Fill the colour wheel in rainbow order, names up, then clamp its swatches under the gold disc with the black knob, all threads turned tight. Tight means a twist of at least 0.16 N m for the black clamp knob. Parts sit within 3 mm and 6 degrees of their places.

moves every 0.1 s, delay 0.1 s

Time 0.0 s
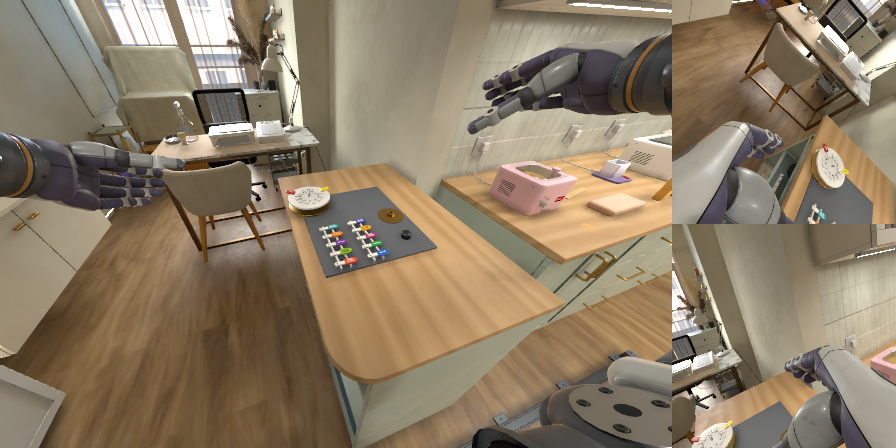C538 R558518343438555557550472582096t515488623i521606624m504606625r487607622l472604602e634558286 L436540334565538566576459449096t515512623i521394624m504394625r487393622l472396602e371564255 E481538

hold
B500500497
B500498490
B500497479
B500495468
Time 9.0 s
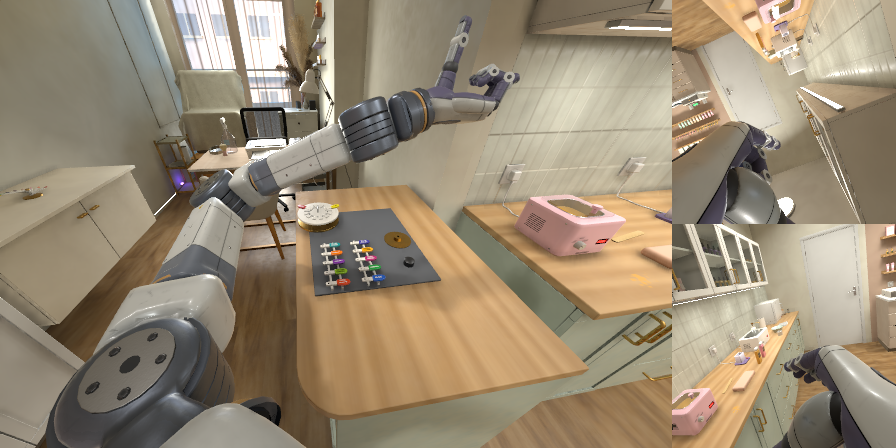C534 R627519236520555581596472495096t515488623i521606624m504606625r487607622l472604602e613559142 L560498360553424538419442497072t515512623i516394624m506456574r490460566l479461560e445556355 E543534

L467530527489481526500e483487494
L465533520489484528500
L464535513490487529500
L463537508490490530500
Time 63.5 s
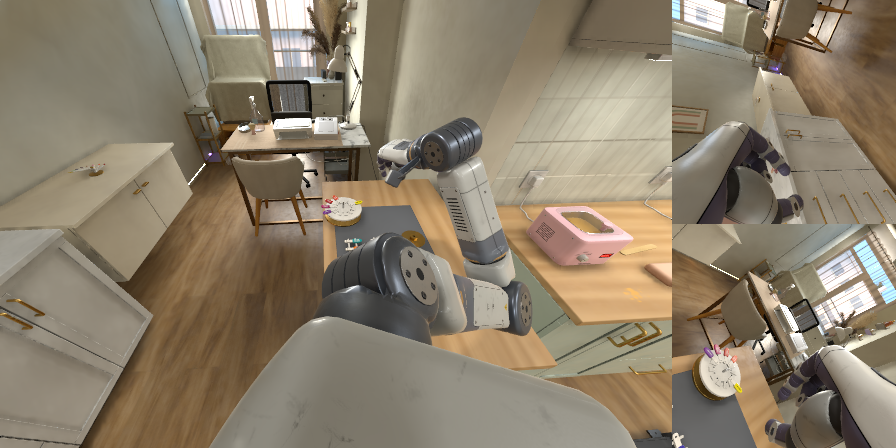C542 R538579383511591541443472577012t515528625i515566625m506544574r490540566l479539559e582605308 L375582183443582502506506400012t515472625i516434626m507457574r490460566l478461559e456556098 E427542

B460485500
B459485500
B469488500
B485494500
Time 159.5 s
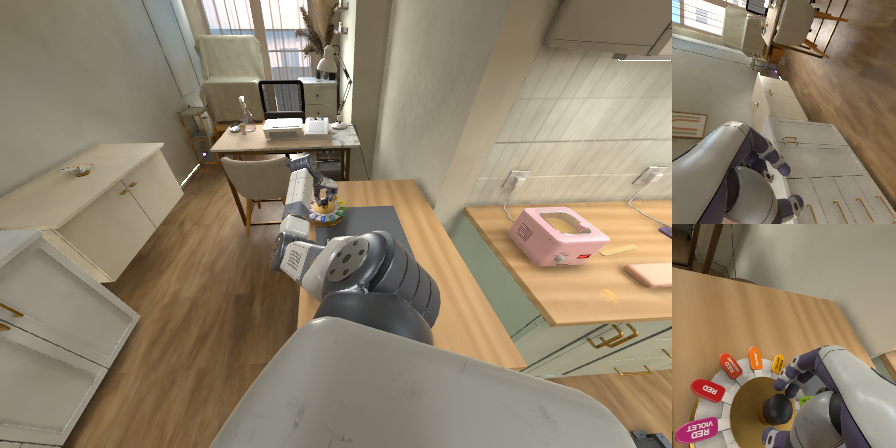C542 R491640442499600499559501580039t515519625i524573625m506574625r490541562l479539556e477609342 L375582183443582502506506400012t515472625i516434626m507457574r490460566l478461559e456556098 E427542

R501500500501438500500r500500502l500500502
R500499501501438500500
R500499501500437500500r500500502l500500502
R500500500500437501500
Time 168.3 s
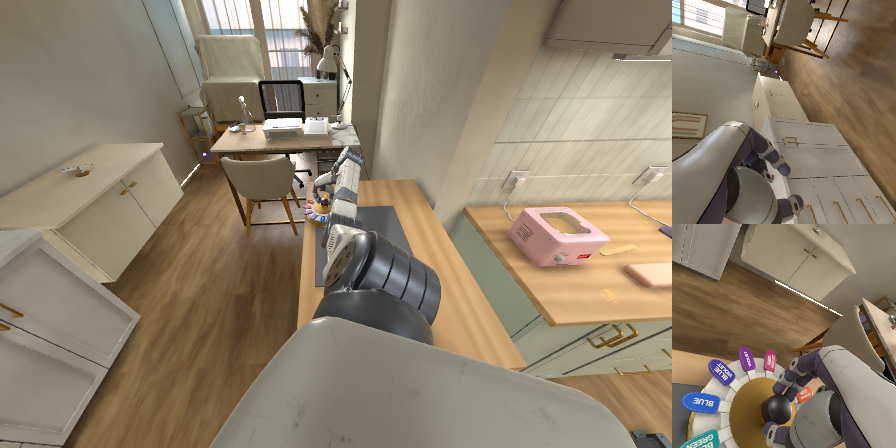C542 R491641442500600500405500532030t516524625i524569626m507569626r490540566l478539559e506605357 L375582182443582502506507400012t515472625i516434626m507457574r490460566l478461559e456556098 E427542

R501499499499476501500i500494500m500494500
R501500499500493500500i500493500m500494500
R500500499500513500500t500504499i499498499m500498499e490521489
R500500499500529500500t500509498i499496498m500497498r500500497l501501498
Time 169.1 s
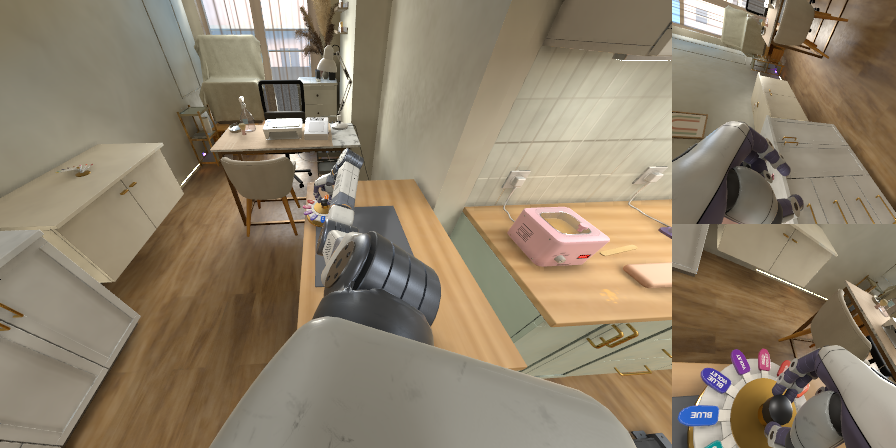C542 R491641442500600500420500560026t514525624i524566625m506566626r490540563l479540557e504609354 L375582182443582502506506400012t515472625i516434626m507457574r490460566l478461559e456556098 E427542

R501500500500562499500r500500497l500500498
R501500500500562499500
R501500499500562499500r500501497l500501498
R500500499499562499500
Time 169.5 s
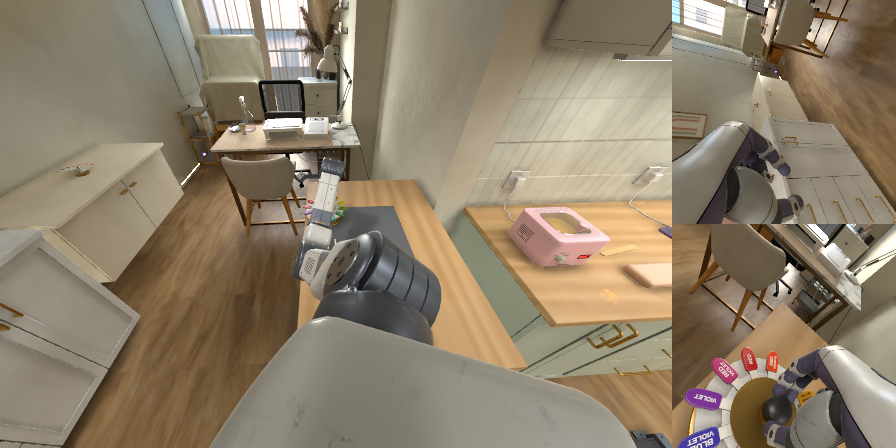C542 R492641442499600500494500600026t516525624i524566626m506566626r490540560l479540554e488617342 L375582182443582502506506400012t515472625i516434626m507457574r490460566l478461559e456556098 E427542

R500500499499562499500
R500500499499562499500
R500500499499561499500t499506499r500501499l500501499
R500500499499555499500
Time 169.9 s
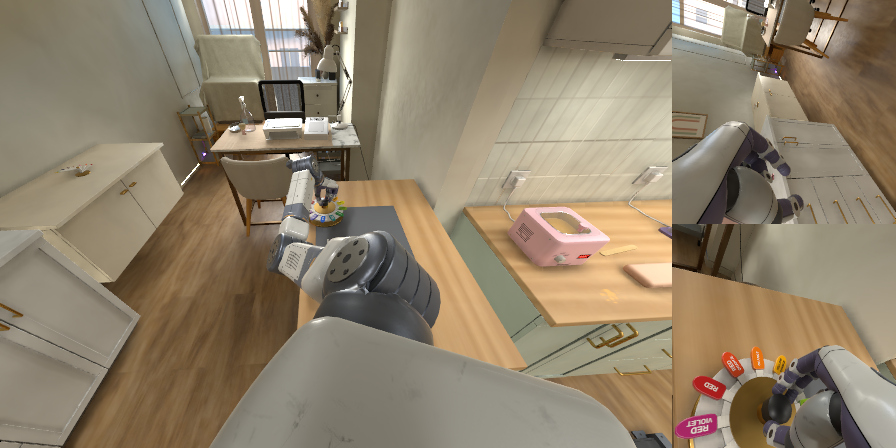C542 R492641442499600500572501569026t516525624i524566626m506566626r490541558l478541553e476609341 L375582182443582502506506400012t515472625i516434626m507457574r490460566l478461559e456556098 E427542

R501500499499546499500
R500500500499540499500
R500500499499530499500
R501500499500515500500
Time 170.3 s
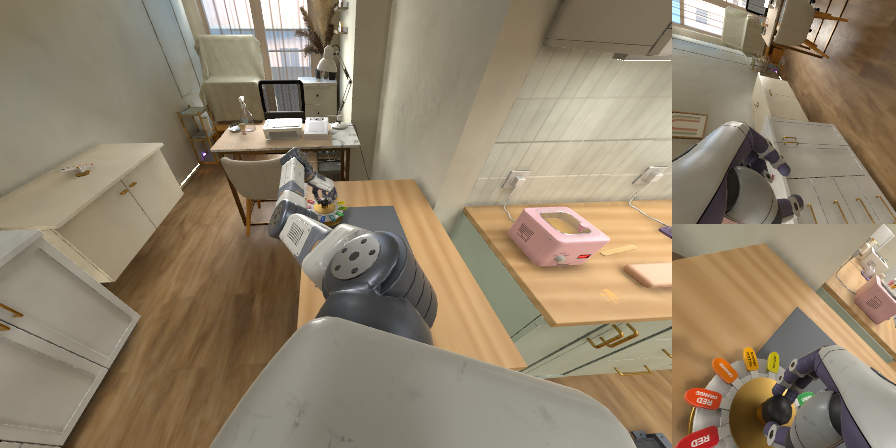C542 R492641442500600500599500514026t515525624i524566626m506565625r490542558l478542552e477594354 L375582182443582502506506400012t515472625i516434626m507457574r490460566l478461559e456556098 E427542

hold
hold
hold
R500500499t500506499i500497499m500498499
R500500499500497500500t500502500i500499500m500499500
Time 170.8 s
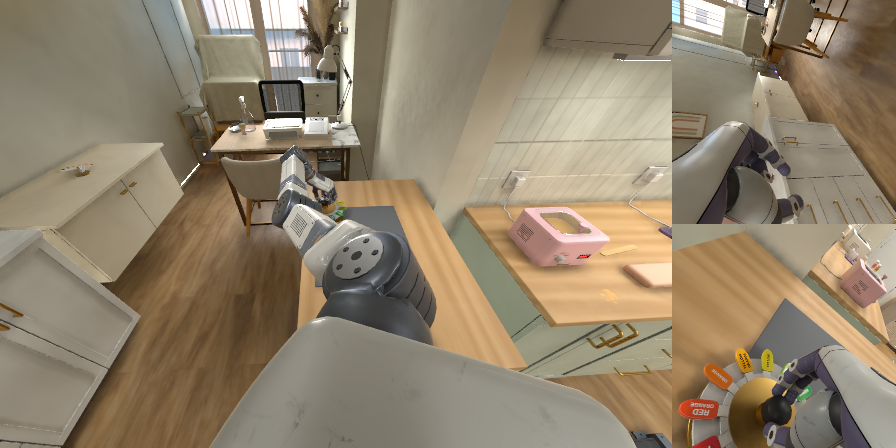C542 R492641442500600500600500506026t515524624i524565625m506565625r490542558l478542552e480589357 L375582182443582502506506400012t515472625i516434626m507457574r490460566l478461559e456556098 E427542

R500500499500484500500t500499500i500501500m500501500
R500500500500470500500t500496500i500503500m500503500
R499500499500461500500t500495500i500507500m500507500
R499500500500453500500i500508500m500508500r500498503l501498503
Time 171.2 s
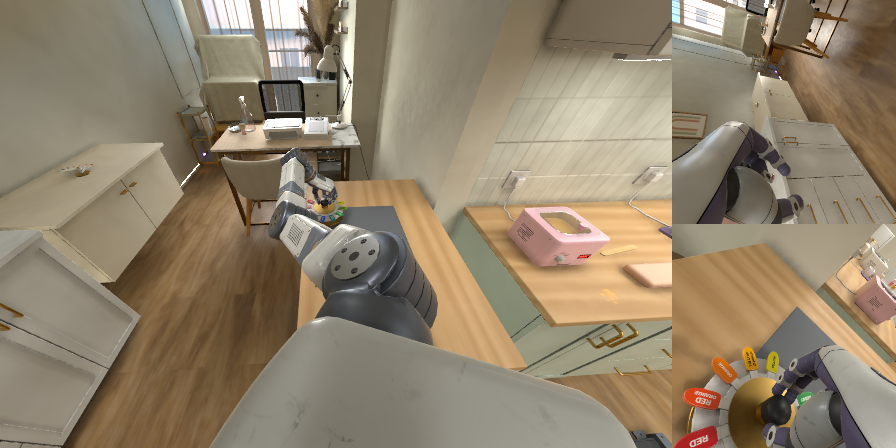C542 R492641442500600500597500526029t515523625i524567626m506566625r490542558l478542552e476596352 L375582182443582502506506400012t515472625i516434626m507457574r490460566l478461559e456556098 E427542

R500500500500446500500t500499500i500505500r500497504l500499503
R501500500501442500500r500499506l501497504
R501500500501441500500l501498503
R500500500500440500500r500501503l501499503
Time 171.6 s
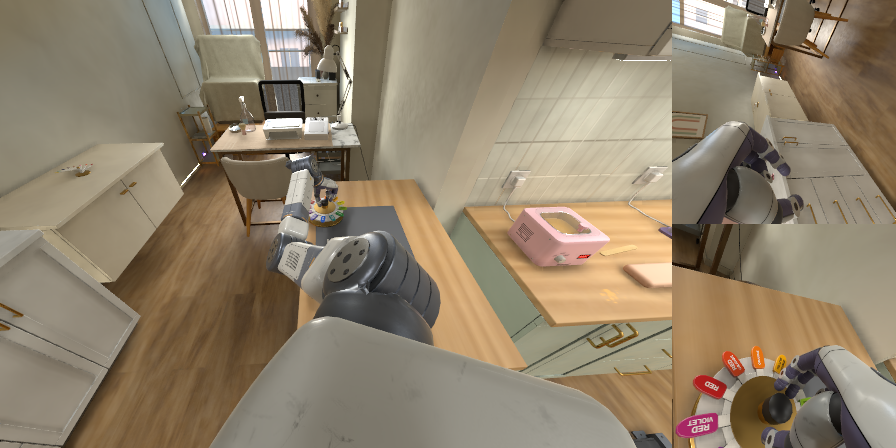C542 R491641442499600499556501583039t515519625i524574626m506574626r490539562l478540555e476610341 L375582183443582502506506400012t515472625i516434626m507457574r490460566l478461559e456556098 E427542

R500499501500438500500r500500502l500500502
R501500501501438500500r500500502
R501500501500437501500l500500501
R500500500500438501500e542484531
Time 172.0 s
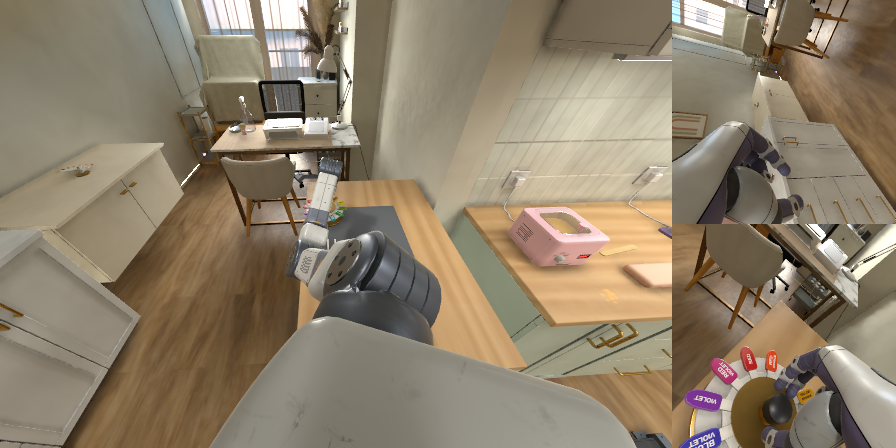C542 R491641442501600500475500597039t515520625i524574626m506574626r490540565l479539558e488616342 L375582183443582502506507400012t515472625i516434626m507457574r490460566l478461559e456556098 E427542

R500499500500438501500t500503500i500497500m501497500l500500501
R499500499499444501500t500510500i500490500m501490500
R500500499499452501500t500506499i499497499m500497499r500500499l500501500
R500500499499459501500t500505500i500494500m500494500r499500500
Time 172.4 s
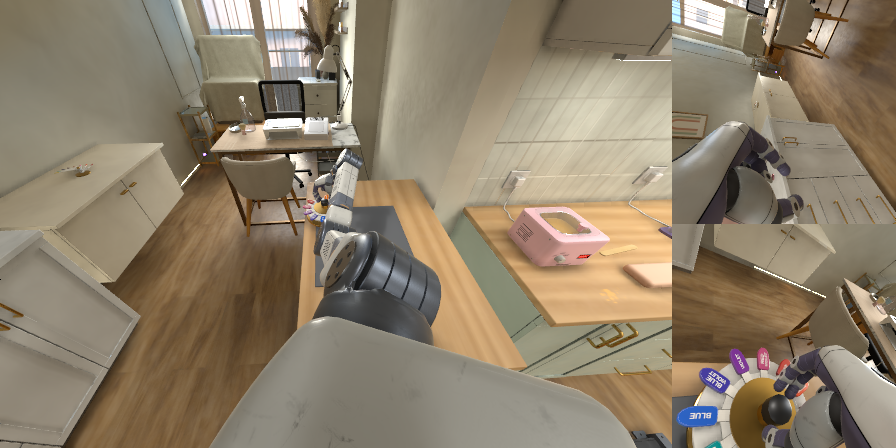C542 R491641442501600501411500546033t515523625i524570626m507571626r490540566l479539559e504607355 L375582182443582502506507400012t515472625i516434626m507457574r490460566l478461559e456556098 E427542

R500499499500469501500t499501500
R501499500500484500500t499505499i500496500m500497500
R500500500499503500500t499509498i499496499m500496498r500500497l500500497
R500500500499522500500i499497499e486529484
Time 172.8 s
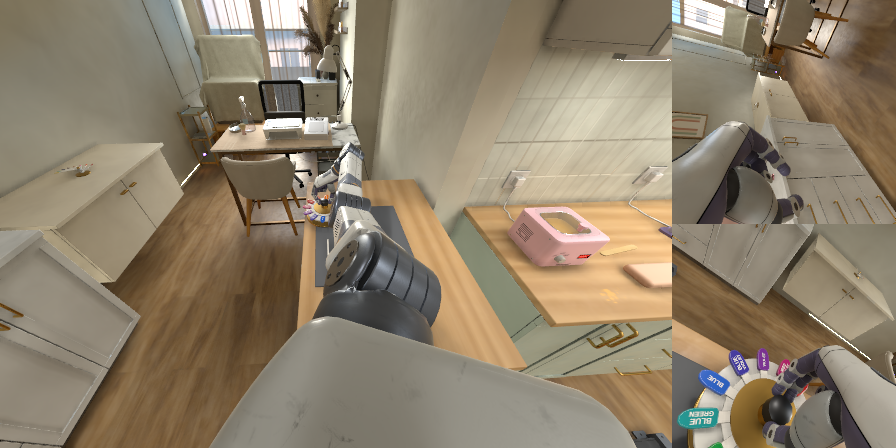C542 R491641442500600500400500505027t516525625i524566626m506567626r490540566l479539559e512593364 L375582182443582502506506400012t515472625i516434626m507457574r490460566l478461559e456556098 E427542

R500500500500534500500t500509498i499495499m500495498l501500497
R500500500500543500500r500500497l501501498
R500500500500551500500l501501498
R501500500500558499500r500500497l500500498e461532464
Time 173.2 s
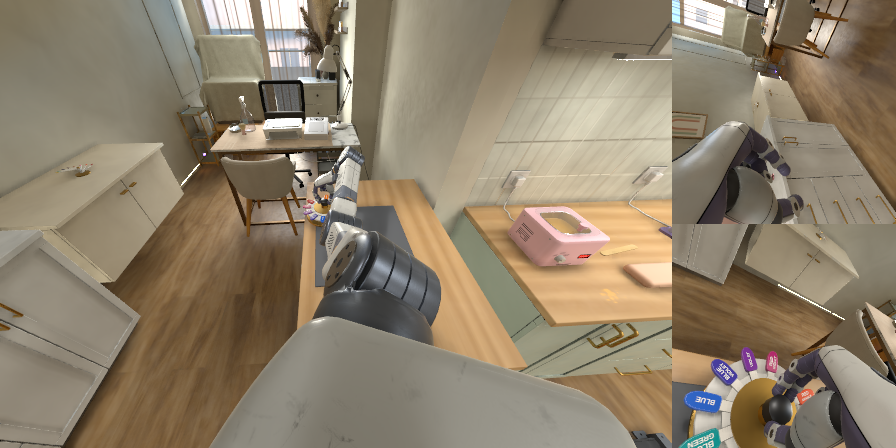C542 R491640442500600500410500544025t515525625i524565626m507567625r490540562l479540556e505606356 L375581182443582502506506400012t515472625i516434626m507457574r490460566l478461559e456556098 E427542

R501500500500561499500r500501497l500500498
R501500500500563499500
R501500500500563500500
R501500499500562500500t502509499r500501499l500501499
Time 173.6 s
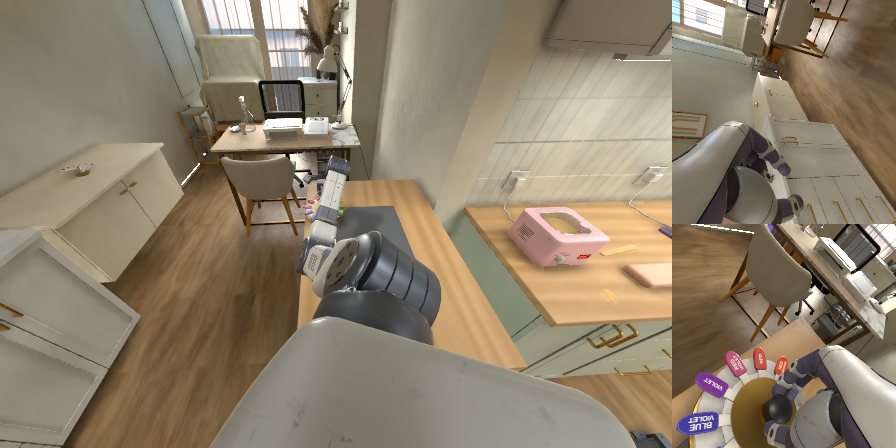C542 R492641442500600500472500596025t515526624i524566626m507567625r490541559l478540553e489616343 L375582183443582502506506400012t515472625i516434626m507457574r490460566l478461559e456556098 E427542

R501500499499562499500
R501500499499562499500
R501501499499562499500
R501500499499559499500
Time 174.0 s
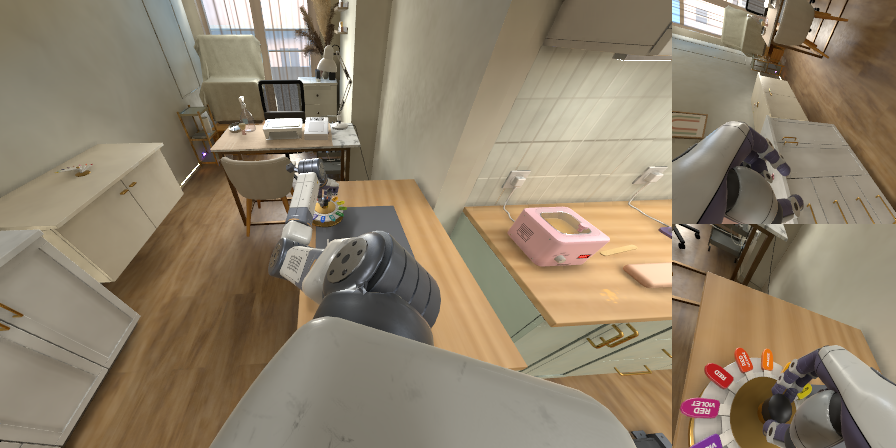C542 R492641442499600500555501583025t517526625i524566626m507567625r490541558l478541552e476610340 L375582182443582502506506400012t515472625i516434626m507457574r490460566l478461559e456556098 E427542

R501500499499551499500
R501500500500543499500
R501500499500536499500t500506498i499496499m499496499
R501500499500522500500t500502500i500499500m500499500
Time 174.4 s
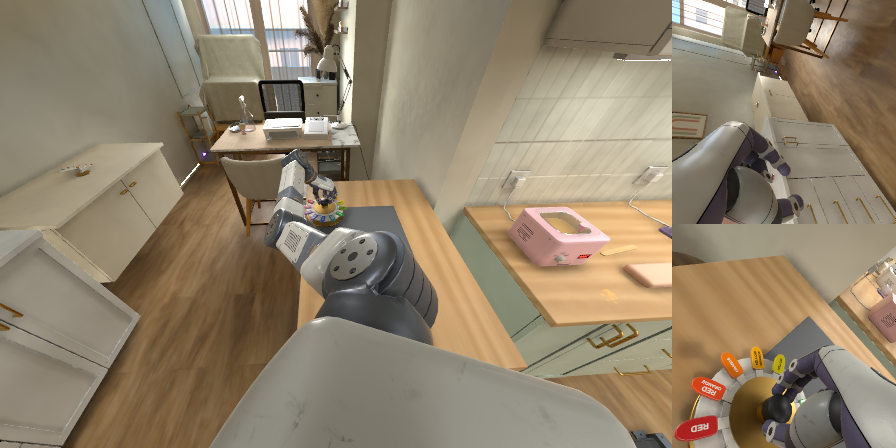C542 R492641442500600500597500526025t517526625i524566626m507567625r490541558l478541552e476596352 L375582182443582502506506400012t515472625i516434626m507457574r490460566l478461559e456556098 E427542

R501500499500505500500t500499500i500502500m500502500
R500500500500484501500t500497500i500504500m501504500
R500500500500469500500t500496500i500507500m500506500
R500500499500461500500t499494499i500507500m500506500r500500503l500500502
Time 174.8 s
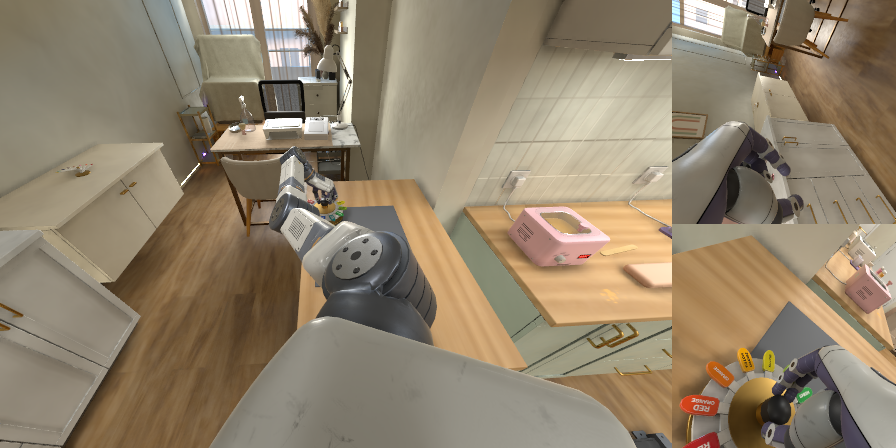C542 R492641442500600500599500516029t517523625i524567626m507568625r490541558l478541552e477592354 L375582182443582502506506400012t515472625i516434626m507457574r490460566l478461559e456556098 E427542

R500501500500453500500t499497499r500500504l501497503
R500501500500446500500t499499499i500502499r500499503l501498504
R500500500500442500500t499501500r500500502l500499502
R500499500500440500500r500500502l500500502
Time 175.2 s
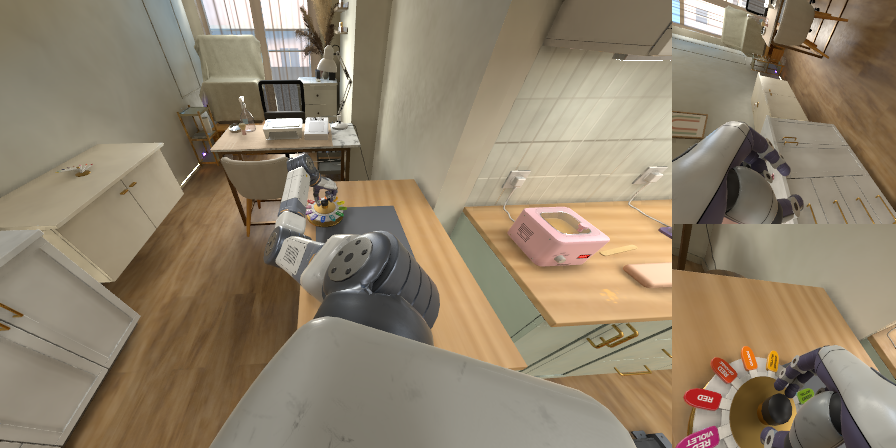C542 R492641442499600499571501571040t516519624i524574626m507574625r490541561l479539555e474607342 L375582182443582502506506400012t515472625i516434626m507457574r490460566l478461559e456556098 E427542

R500500500501440500500r500500502l500500502
R501500500501439500500i500499500r500500502
R501500501500438500500r500500502l500500502
R500500501500438501500r500500502
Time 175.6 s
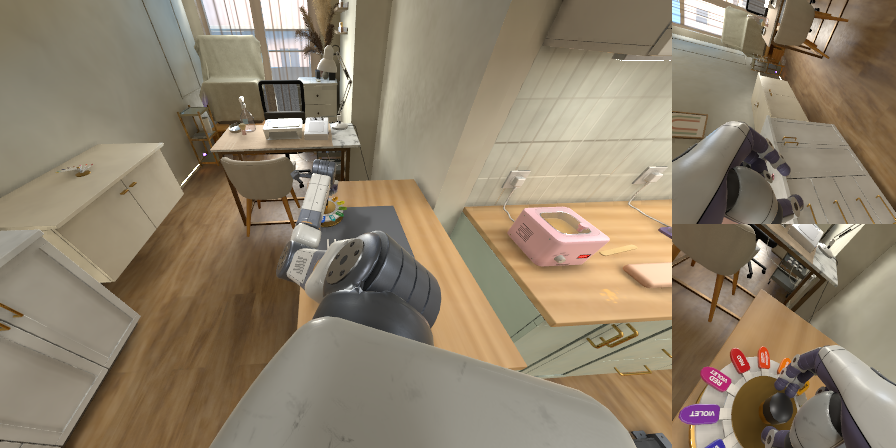C542 R491641442500600500494500600039t516520625i524574625m507574625r490541564l478539558e483615341 L375582183443582502506507400012t515472625i516434626m507457574r490460566l478461559e456556098 E427542

R500500500500438501500
R500500499499437501500t499504500i500497501m500496500r500499501l501500501e542472536
R500499499499445501500t499512500i500489501m500488500
R499499499499453501500t500509500i500491500m500491500
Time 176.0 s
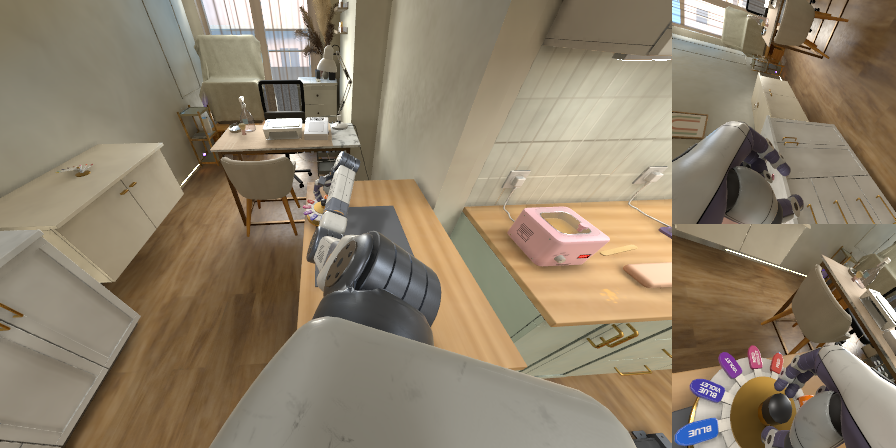C542 R491641442501600501421501561038t515520625i524573625m507573625r490541566l478539559e500610352 L375582182443582502506507400012t515472625i516434626m507457574r490460566l478461559e456556098 E427542

R499500499499459501500t501506499i499497499m499497499r500500499l500500499
R500500499499470501500t500508497i499500498m499499498r500500497l500500497
R501500499500485501500t500509497i499500499
R499500500500505500500t499510498i500496499m500496499r500500497l501500497
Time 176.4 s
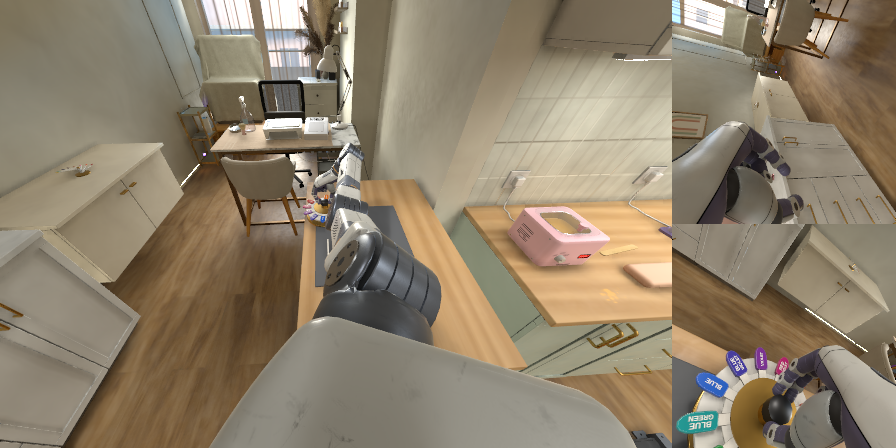C542 R491641442500600500400500508027t516525625i524567625m506567625r490540565l479539558e511593364 L375581182443582502506507400012t515472625i516434626m507457574r490460566l478461559e456556098 E427542

R499499500500524500500i500495500r500500497l501501498
R499500499500536500500l501501498
R500500499500543500500r500500497l500500498e472540470
R500500500499552500500i499498499l500500498
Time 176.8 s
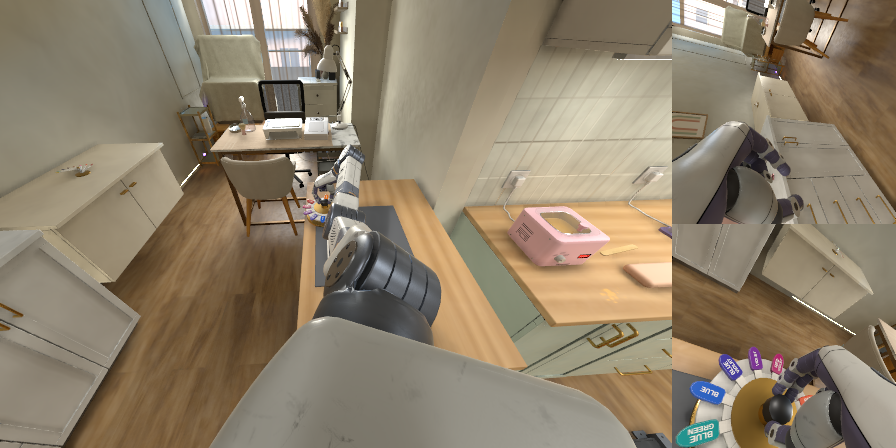C542 R491641442500600500405500531026t514526625i524566625m506567625r490540561l479540555e507603359 L375581183443582502506506400012t515472625i516434626m507457574r490460566l478461559e456556098 E427542

R500500501499559500500
R501500500500563499500r500501498l500501499e457523466
R501500500500564499500
R501500500500564499500
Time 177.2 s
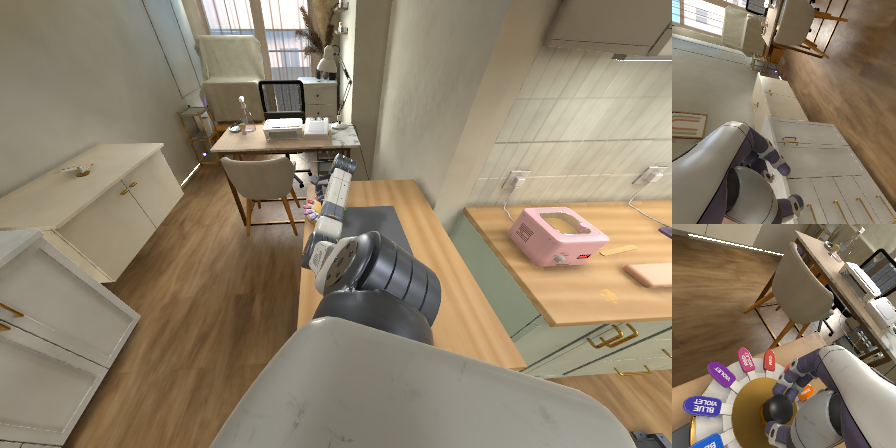C542 R491641442499600499453500588026t514526625i524567625m506567625r490540559l479540553e492615346 L375582183443582502506506400012t515472625i516434626m507457574r490460566l478461559e456556098 E427542

R501500500500563499500i500496499m500494498r499502499l500501499
R501500500500562499500
R501500500500561499500
R501500499500560499500
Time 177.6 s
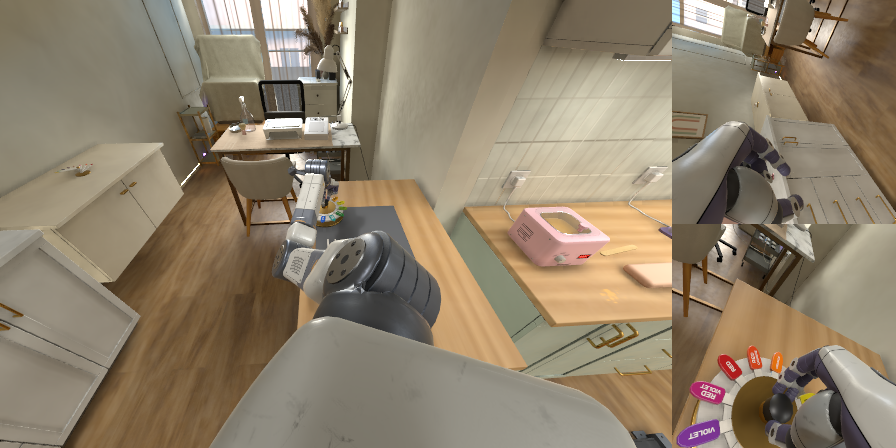C542 R491641442499600499537501593025t514527625i524567625m506568625r490542557l478541552e477612340 L375582183443582502506506400012t515472625i516434626m507457574r490460566l478461559e456556098 E427542

R502500499500557499500
R502500499500550498500
R501500499500543499500
R501499500500537500500
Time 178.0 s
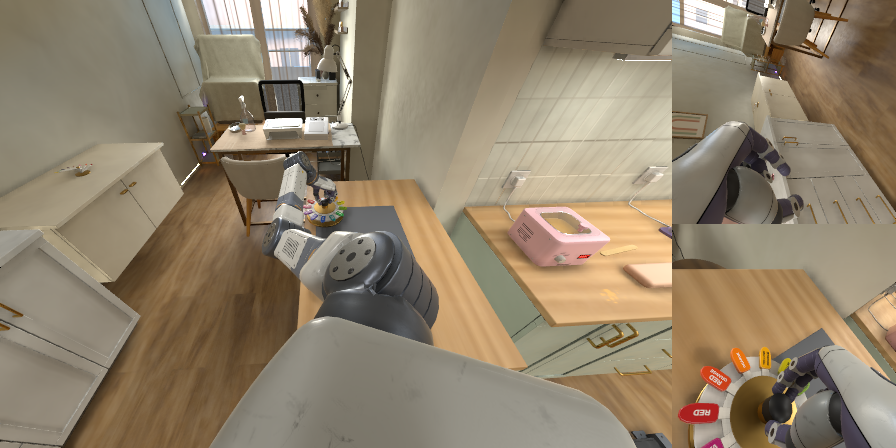C542 R492641442500600500591500541025t515527625i524567625m506567625r490542557l478541552e474600348 L375582182443582502506506400012t515472625i516434626m507457574r490460566l478461559e456556098 E427542

R501499500500524500500
R502499499500510500500
Ri499497500m500497499
hold
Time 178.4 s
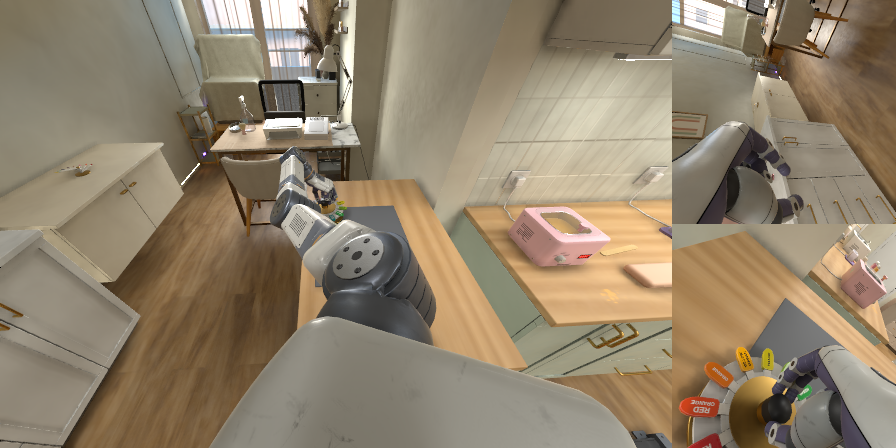C542 R492641441500600500600500506025t514526625i524566625m506566625r490542557l478541552e479589357 L375581182443582502506506400012t515472625i516434626m507457574r490460566l478461559e456556098 E427542

hold
R501500500500500500500
hold
hold
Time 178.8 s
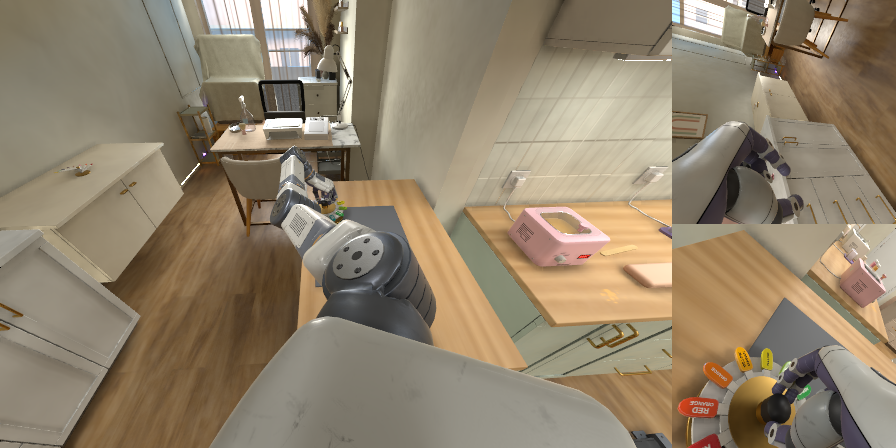C542 R492641441500600500600500506025t515526625i524566626m506566625r490542557l478541552e479588357 L375582182443582502506506400012t515472625i516434626m507457574r490460566l478461559e456556098 E427542

hold
Rt501506499i499498500m500499500
R501500500500496501500t500501500i500499500m500499500
R501500500500483501500t500498500i500502500m500502500
R500500500500468501500t500497500i500504500m500504500
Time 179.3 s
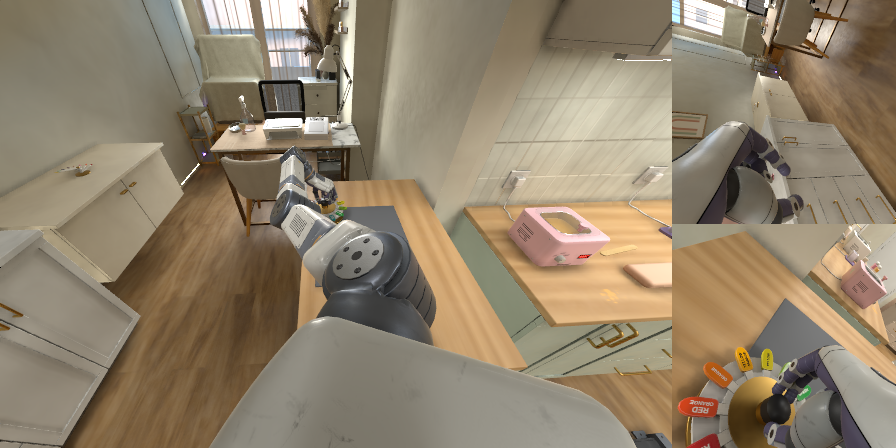C542 R492641442500600500600500509027t515524625i524566626m506566625r490542557l478541552e479589357 L375582182443582502506506400012t515472625i516434626m507457574r490460566l478461559e456556098 E427542

R499500500500459500500t500494500i500508500m500508500r500499501l500499501
R499500500501452500500t500496499i500506500m500506500r500500502l500499504
R500501500501446500500r500498506
R501501500500442500500t500500499l500500503
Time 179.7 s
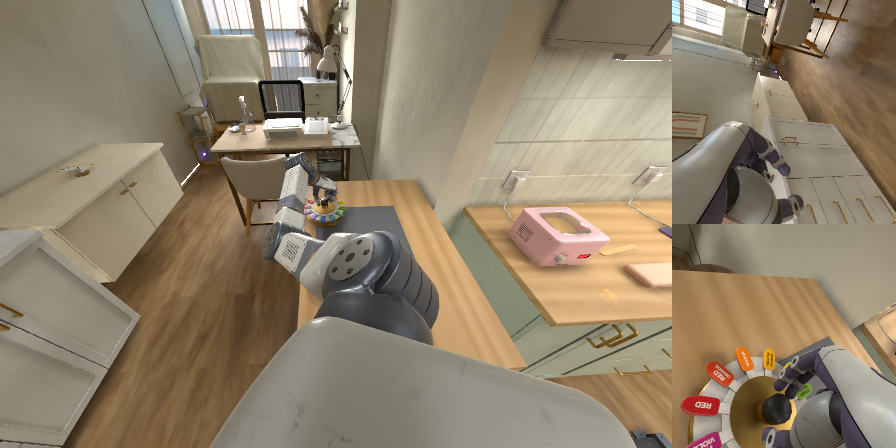C542 R491641442499600500577501563039t515519625i524574626m506573625r490542559l478540554e474603345 L375582183443582502506506400012t515472625i516434626m507457574r490460566l478461559e456556098 E427542

R501500500500441500500t500501500r500500504
R500500500501440500500r500500502l500500502
R500500500501438500500r500500502
R500500501500437500500r500500502
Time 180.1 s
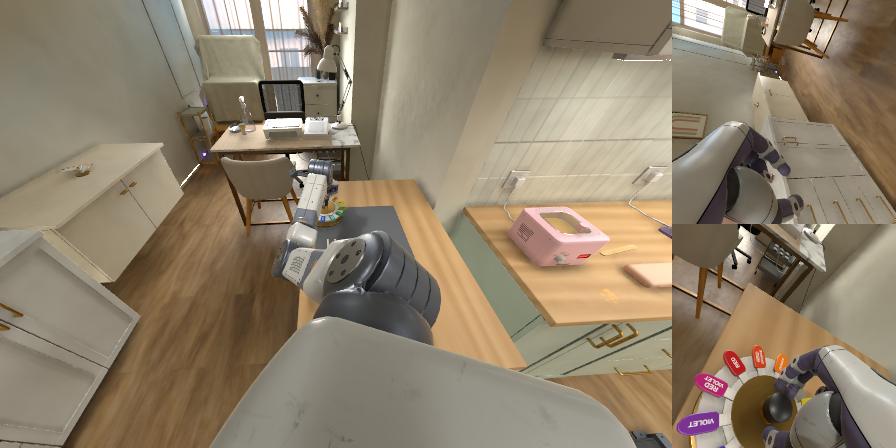C542 R491641442500600500506500600039t515520624i524574626m506573625r490541564l478540557e478613339 L375582183443582502506506400012t515472625i516434626m507457574r490460566l478461559e456556098 E427542

R500500500500437501500r500500502l501500501
R500500500500437501500
R500500500500438501500t500503500i500495499m500497500l501499502
R500500499499445501500t500509500i500490500m500491500e537465536
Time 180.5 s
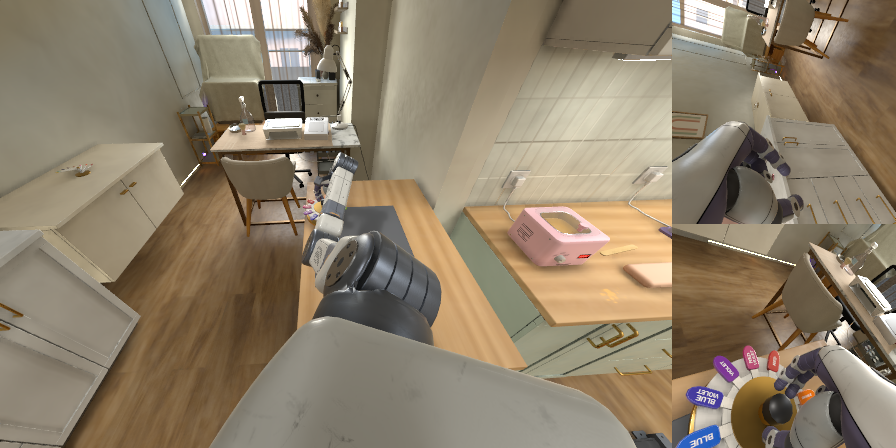C542 R491641442501600501427500569038t515520624i524574626m506573625r490540566l478540558e495613348 L375581182443582502506507400012t515472625i516434626m507457574r490460566l478461559e456556098 E427542

R500500499499453501500t501508499i499495499m500497499r500500499l500499500
R499500499499459501500t500501500i500498500m500498500r500499500l500499500
R500499499499470501500t500504499i499497499m500498499
R500499499500485501500t500518495i499490498m500491498r500500498l501500498
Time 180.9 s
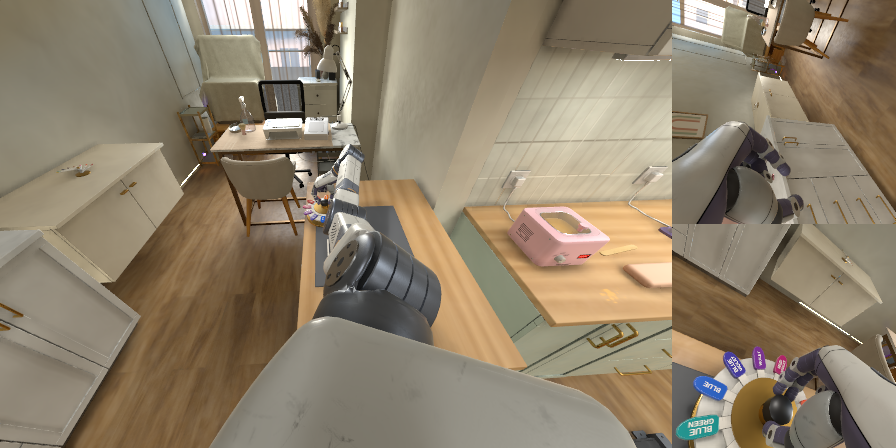C542 R491641442500600500401500512029t516524624i524568625m506569625r490540566l478539559e508598361 L375582183443582502506507400012t515472625i516434626m507457574r490460566l478461559e456556098 E427542

R500500499500496500500t502531490i498484496m499485495r500500497
Rt503534487i498483495m499484494r500500497l501501497
R499500500500510500500r500500497l501500497
R499500500500525500500t503534486i498483494m500484493r500500497
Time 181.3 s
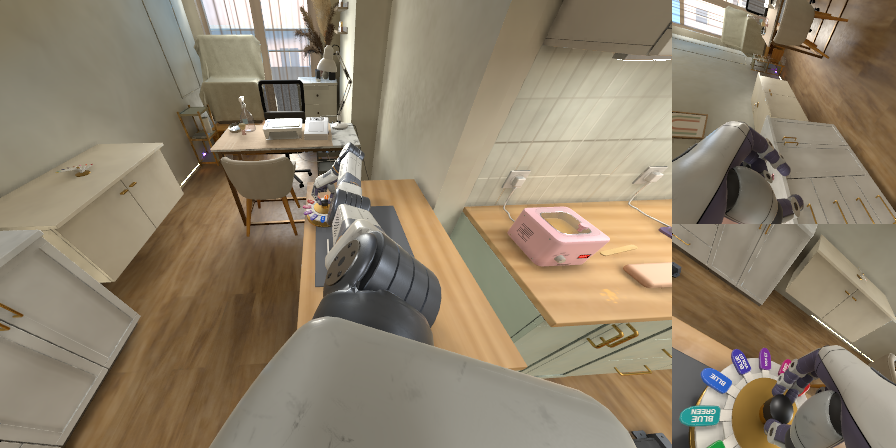C542 R491641442500600500400500505023t516527624i524565625m505566625r490540563l479539557e511592364 L375582182443582502506506400012t515472625i516434626m507457574r490460566l478461559e456556098 E427542

R500501500500536500500m500485494r500500497l500500498
R500501500500545500500r500500497l500500498e470541469
R500501500500553500500
R500501500500558500500m500484493r500501497l500501498
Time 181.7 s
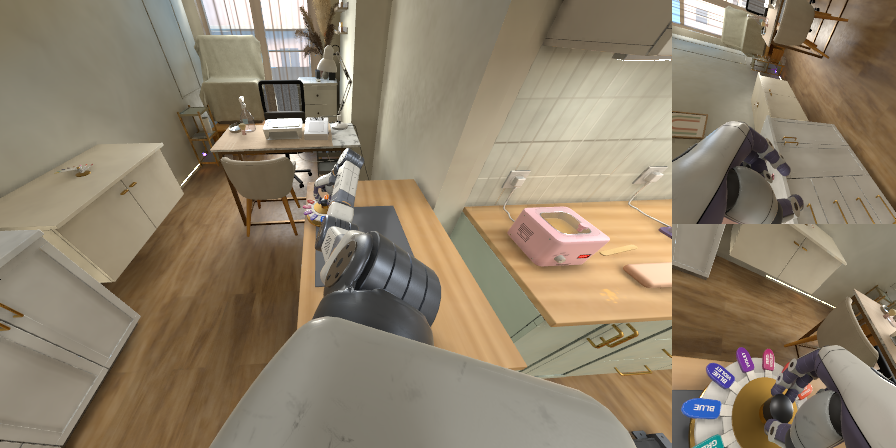C542 R491641442500600500416500554022t515528624i525564625m506566625r490539560l479539554e503607355 L375582183443582502506506400012t515472625i516434626m507457574r490460566l478461559e456556098 E427542

R500501500500558500500e459519469
R501501500499559500500
R501501500499558499500t504533486r500501499l500501499
R501501500499559499500
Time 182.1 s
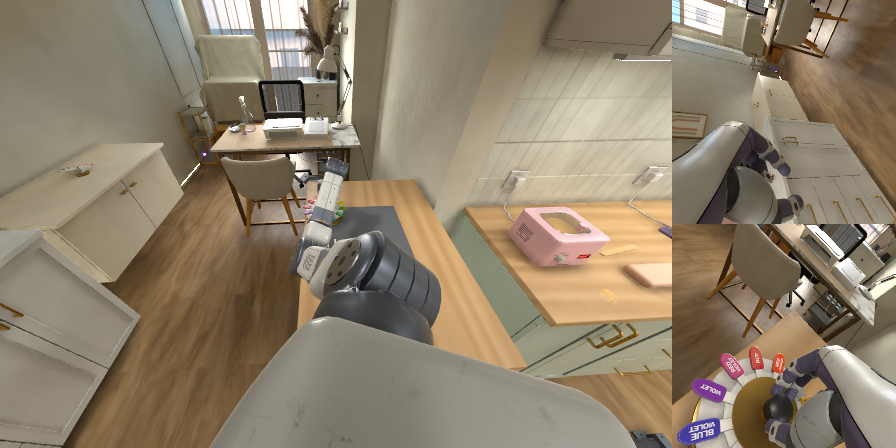C542 R491641442499600499481500598022t515528624i525564625m507567625r490540557l478540552e487615343 L375582183443582502506506400012t515472625i516434626m507457574r490460566l478461559e456556098 E427542

R501501500500558499500
R501500500500542499500i496483494r500501499l500501499
R502500499500521498500
Rt505532487r499501499
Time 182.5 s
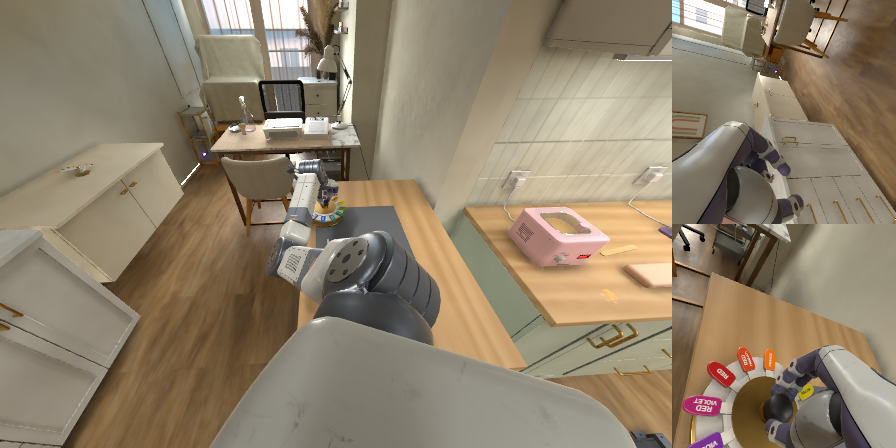C542 R491641442499600500546500589022t515528624i525564625m507566625r490541557l478542551e475611339 L375582183443582502506506400012t515472625i516434626m507457574r490460566l478461559e456556098 E427542

Rt504531488i496484495m498484494r499502499
R502500499500500500500t504533486i496483494m498483493
R501501499500505500500
R501501499499520500500i497482493m500485493
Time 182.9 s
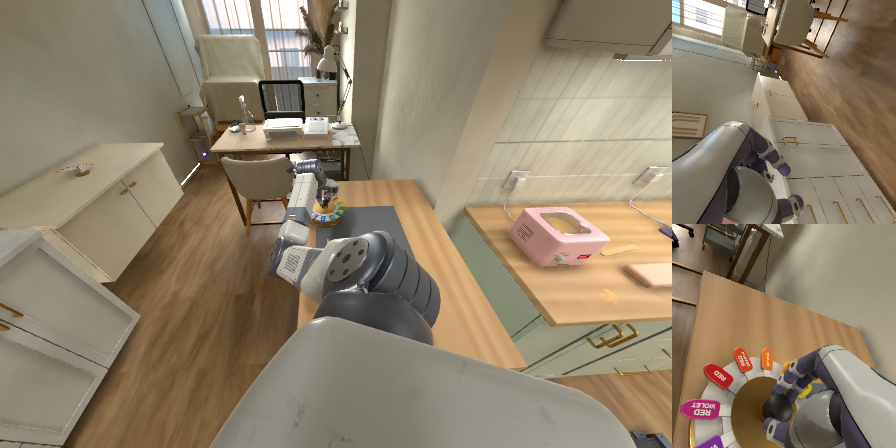C542 R492641442500600501548499588022t518528624i524565625m505565625r490543556l478542551e475611339 L375582182443582502506506400012t515472625i516434626m507457574r490460566l478461559e456556098 E427542

R501501499499535500500t501533486
R502501499499542500500
R502500499500539500500
R502500499500524500500
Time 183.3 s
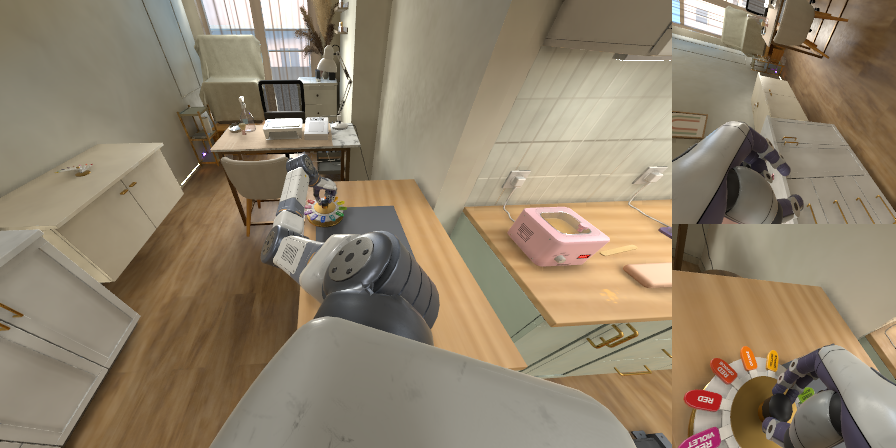C542 R492641442500600500582500557022t519528624i523565625m506565624r490543556l478542551e473605343 L375582182443582502506506400012t515472625i516434626m507457574r490460566l478461559e456556098 E427542

hold
Rt499533487m500485494
hold
R501500499499500500500
R501500499499508500500
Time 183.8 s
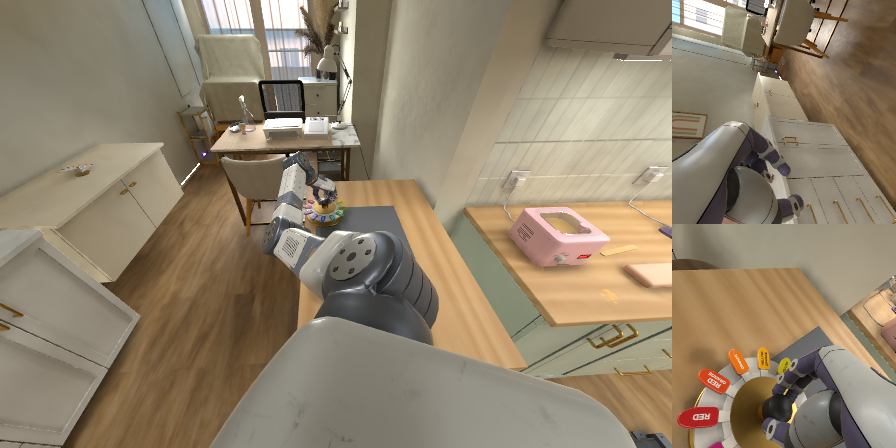C542 R492641442500600501590500544023t518527624i523565625m506565625r490543556l478542551e474601347 L375582182443582502506506400012t515472625i516434626m507457574r490460566l478461559e456556098 E427542

R501500499499518500500
R502501499499526500500
R502501498499528501500
R502500497500521501500
